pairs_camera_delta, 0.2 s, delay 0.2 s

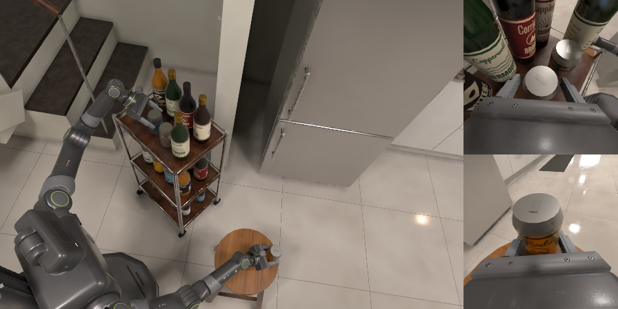R 205 489 1544, 79 6 61, 30 83 -48, 64. L -339 -163 1409, 68 51 53, -22 83 -52, 84. Camera 2060, 10 -52 -85

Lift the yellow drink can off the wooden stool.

R: position x=+1 y=-4 z=-9 rotation rx=+0.1 ry=+0.1 rz=-0.1 grip=-9 | L: position x=+1 y=-5 z=-8
